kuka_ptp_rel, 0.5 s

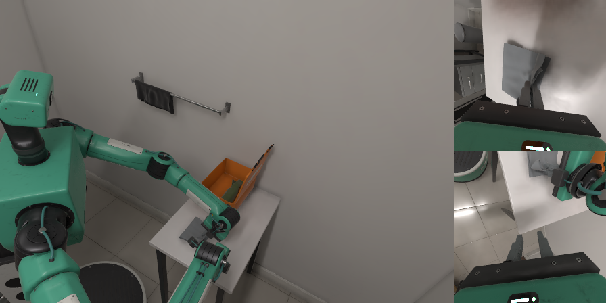R joints 74 71 -81 118 79 -61 -83, 555 -314 161, 33 27 -90, 69 59 43, 31. L joints 70 -14 -88 44 -104 108 -81, 577 -94 33, -31 36 -88, 56 -68 -47, 3. Torso joints 655. Base. Camera 312 -755 1063, 35 71 -61, 93 -36 10

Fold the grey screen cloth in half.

L: PTP_REL {A1 -0.16, A2 -2.40, A3 -0.68, A4 -5.01, A5 -0.21, A6 0.24, A7 -2.37}
L: GRIP(4.0)
